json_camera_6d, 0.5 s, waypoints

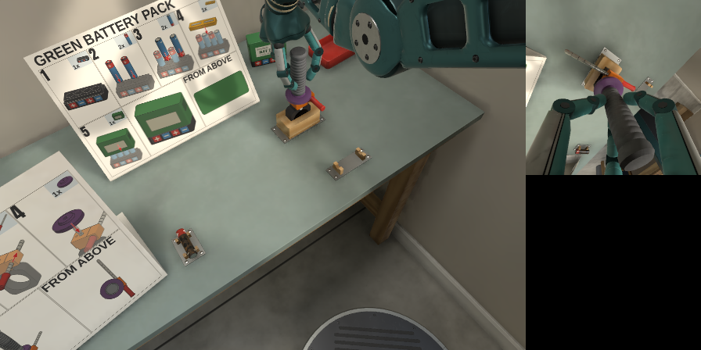R 71 -207 732, 28 70 65, 57 43 -70, 30, tips 0 -21 152, 22 13 152, -20 11 152. Base. Camera 650, -10 -55 -83
{"arm": {"position": [0.071, -0.207, 0.732], "rotation": [0.778, -0.564, 0.278, 0.565, 0.433, -0.703], "gripper": 0.030, "thumb": [0.000, -0.021, 0.152], "index": [0.022, 0.013, 0.152], "middle": [-0.020, 0.011, 0.152]}, "base": [0.000, 0.000, 0.000]}

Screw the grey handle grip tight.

{"arm": {"position": [0.072, -0.208, 0.731], "rotation": [-0.045, -0.832, 0.552, 0.919, -0.251, -0.303], "gripper": 0.047, "thumb": [0.000, -0.031, 0.152], "index": [0.027, 0.016, 0.152], "middle": [-0.028, 0.016, 0.152]}, "base": [0.000, 0.000, 0.000]}
